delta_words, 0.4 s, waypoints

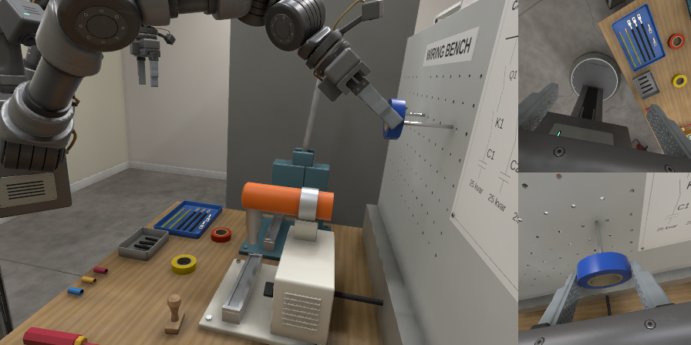R 207 53 504, 74 65 -17, -22 0 -98, 60. L -343 43 1022, 0 100 0, 58 0 -81, 110. Camera 1384, 2 30 95, 100 -5 0

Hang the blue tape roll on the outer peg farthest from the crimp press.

R right 37 down 2 near 9 tipaway 0 close 9 L right 0
